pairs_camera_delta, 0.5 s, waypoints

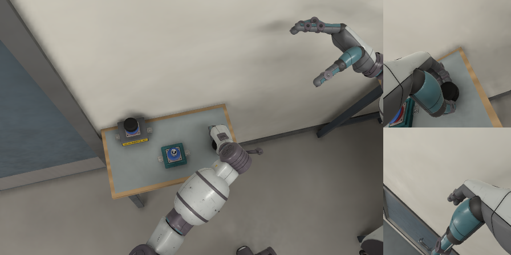R 293 -183 802, -94 31 -12, -32 -95 7, 119, tips 21 -14 152, 30 130 154, 6 130 155. L 111 66 1316, -6 33 94, 36 89 -29, 44, tips 21 -24 153, 34 -89 155, 9 -89 154. Camera 1284, 6 -34 -94

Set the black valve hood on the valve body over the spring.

R: position x=+0 y=+0 z=+0 thumb thumb_x=+0 thumb_y=+0 thumb_z=+0 middle middle_x=+0 middle_y=+0 middle_z=+0 | L: position x=-130 y=+3 z=-88 rotation rx=+1.5 ry=-10.5 rz=-28.5 grip=-15 thumb thumb_x=+1 thumb_y=-17 thumb_z=-3 index index_x=-1 index_y=+10 index_z=-2 middle middle_x=+0 middle_y=+7 middle_z=-2
